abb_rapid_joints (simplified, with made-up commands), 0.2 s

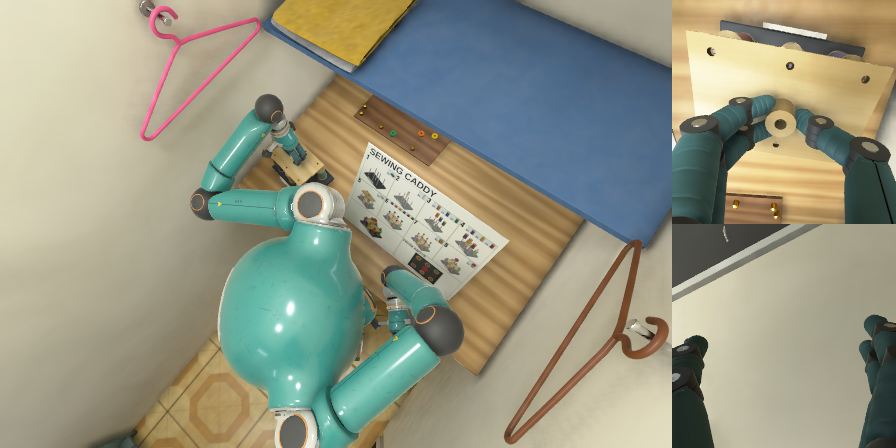R joints 136 -11 -124 101 131 -114 39, 266 -113 109, 17 -99 -1, 35 7 -93, 126, tips 0 -75 146, 12 74 147, -12 74 147. L joints -57 5 92 136 -85 110 98, -106 472 125, 3 -3 -100, -81 58 -5, 13, tips 0 16 145, 12 -15 146, -12 -14 146. Torso joints 414. Base. Camera 203 -22 1073, -15 28 -95, 99 10 -13
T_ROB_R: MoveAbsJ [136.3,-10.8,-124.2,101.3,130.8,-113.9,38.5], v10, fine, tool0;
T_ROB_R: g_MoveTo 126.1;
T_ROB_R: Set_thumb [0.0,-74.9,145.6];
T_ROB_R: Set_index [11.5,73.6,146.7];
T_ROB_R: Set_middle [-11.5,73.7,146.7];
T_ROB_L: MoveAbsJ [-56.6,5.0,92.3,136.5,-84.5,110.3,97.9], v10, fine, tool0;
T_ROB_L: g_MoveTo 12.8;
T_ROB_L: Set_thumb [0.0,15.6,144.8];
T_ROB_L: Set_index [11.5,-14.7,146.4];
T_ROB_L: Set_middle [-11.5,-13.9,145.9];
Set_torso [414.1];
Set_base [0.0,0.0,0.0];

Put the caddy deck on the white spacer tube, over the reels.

T_ROB_L: MoveAbsJ [-56.1,4.7,91.6,136.6,-85.5,110.1,97.6], v30, fine, tool0;
T_ROB_L: g_MoveTo 0.4;
T_ROB_L: Set_thumb [0.0,-3.5,135.8];
T_ROB_L: Set_index [11.5,3.1,138.6];
T_ROB_L: Set_middle [-11.5,1.3,139.3];
Set_base [0.1,-0.1,0.0];
